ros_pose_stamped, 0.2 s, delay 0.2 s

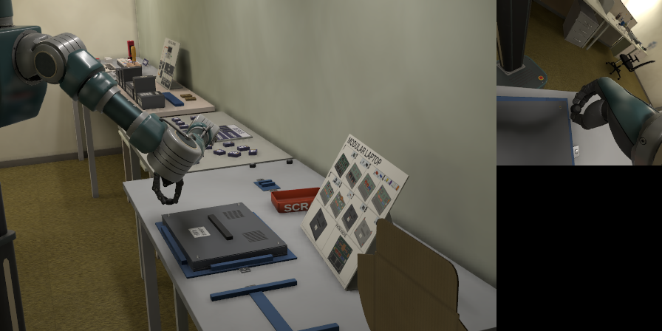R 380 -227 76, 1 1 -100, -22 98 1, 16, tips 15 31 125, 24 61 126, 6 62 125, -10 43 56, -22 41 51. Base. Camera -1198 -1247 704, 86 42 -28, 43 -90 -4
pose: {position: {x: 0.3805, y: -0.2270, z: 0.0756}, orientation: {x: -0.110, y: 0.994, z: 0.006, w: 0.004}}
gripper: {position: 0.0160}
thumb: {thumb_x: 0.0151, thumb_y: 0.0306, thumb_z: 0.1248}
index: {index_x: 0.0243, index_y: 0.0608, index_z: 0.1256}
middle: {middle_x: 0.0064, middle_y: 0.0623, middle_z: 0.1253}
ring: {ring_x: -0.0099, ring_y: 0.0426, ring_z: 0.0561}
little: {little_x: -0.0217, little_y: 0.0414, little_z: 0.0508}
base: {forward: 0.0000, left: 0.0000, turn_left: 0.000}

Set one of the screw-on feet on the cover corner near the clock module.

pose: {position: {x: 0.3769, y: -0.2292, z: 0.0646}, orientation: {x: -0.126, y: 0.992, z: 0.003, w: 0.002}}
gripper: {position: 0.0012}
thumb: {thumb_x: 0.0167, thumb_y: 0.0420, thumb_z: 0.1217}
index: {index_x: 0.0229, index_y: 0.0544, index_z: 0.1235}
middle: {middle_x: 0.0061, middle_y: 0.0581, middle_z: 0.1235}
ring: {ring_x: -0.0102, ring_y: 0.0426, ring_z: 0.0560}
little: {little_x: -0.0213, little_y: 0.0412, little_z: 0.0510}
base: {forward: 0.0001, left: 0.0000, turn_left: 0.000}
